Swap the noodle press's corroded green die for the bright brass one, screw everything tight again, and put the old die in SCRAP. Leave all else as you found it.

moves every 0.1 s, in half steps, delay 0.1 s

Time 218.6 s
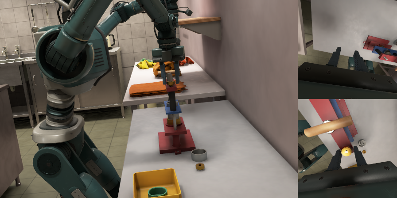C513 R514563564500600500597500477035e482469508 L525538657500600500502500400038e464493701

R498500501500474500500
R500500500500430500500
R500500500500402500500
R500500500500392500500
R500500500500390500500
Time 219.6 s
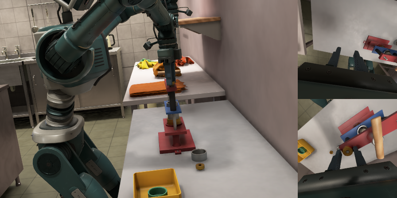C513 R514563564501600500512500599035e490483497 L525538657500600499502499400038e464493701

R500500500499390502500
R500500500501390502500e511526489
R500500500502390499500
R498500501500390500500
R500502500500390500500
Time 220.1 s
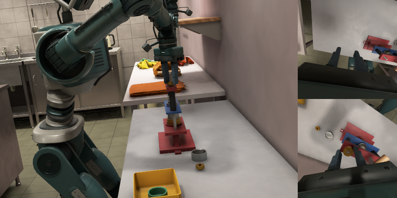C513 R514563564500600500421500561035e493490494 L525538657500600499502499400038e464493701

R501500502501390502500e507518494
R500500500501390502500
R500500500500390500500
R500500500500390500500
R501500502500390500500e505516496
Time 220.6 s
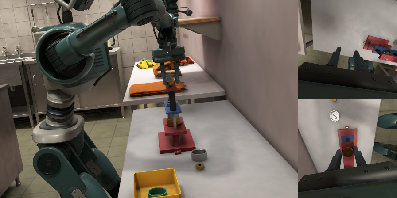C513 R514563564500600500407500464035e495497492 L525538657500600499502499400038e464493701

R500500500500390500500
R500500500500390500500
R500500500501390502500
R500500500500390500500e506518498
R500500500500390500500
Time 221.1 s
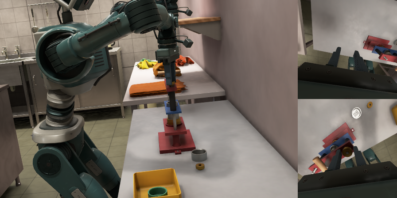C513 R514563564500600501483501401035e497502491 L525538657500600499502499400038e464493701

R498500501498390501500e504512501
R500502500498390501500
R501500502500388500500
R500500500500414500500
R500500500500458500500
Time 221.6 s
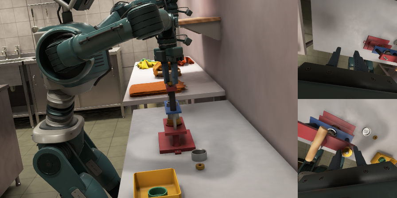C513 R514563564500600500571500430035e498506491 L525538657500600499502499400038e464493701

hold
hold
R500500500500500500465
hold
hold
hold
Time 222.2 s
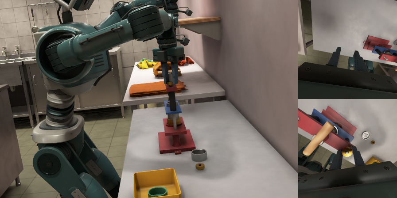C513 R514563564500600500575500434026e498507491 L525538657500600499502499400038e464493701

R501500498500502500500
hold
R501500498500526500500e496486501
R501500498500568500500
R501500498500600500500
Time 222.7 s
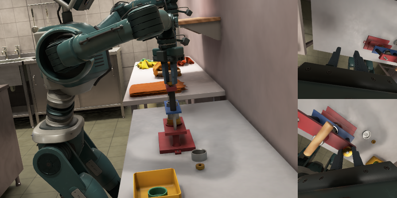C513 R514563564500600500570500428026e498506491 L525538657500600499502499400038e464493701

R501500498500610500500
R501500498499612498500e495480504
R501500498499614498500
R501500498500614500500
R501500498500612500500e495480504
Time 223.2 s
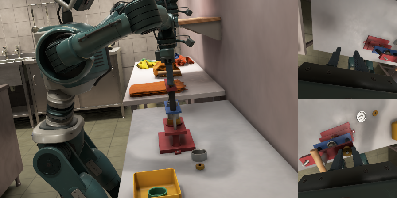C513 R514563564500600501469501405026e497501491 L525538658500600499502499400038e464493701

R501500498498612499500
R501500498498614499500
R501500498500614500500e493478504
R501500498500612500500
R501500498498610499500
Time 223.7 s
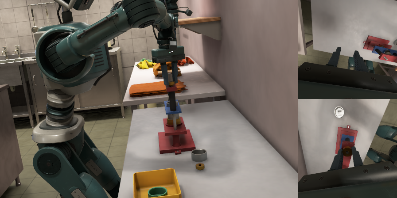C513 R514563564500600501402500478026e495495492 L525538657500600499502499400038e464493701

R501500498498612499500e492474508
R501500498499612498500
R501500498498612501500
R503500497498612501500e489472511
R503500497498612499500
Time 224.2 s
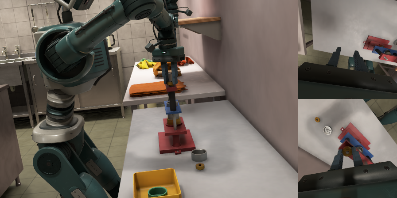C513 R514563564500600501431499573026e493489494 L525538657500600499502499400038e464493701

R503500497498612499500
R501500498499612498500e487470514
R503500497498612499500
R503500495498612501500
R503500495498612501500e485466521
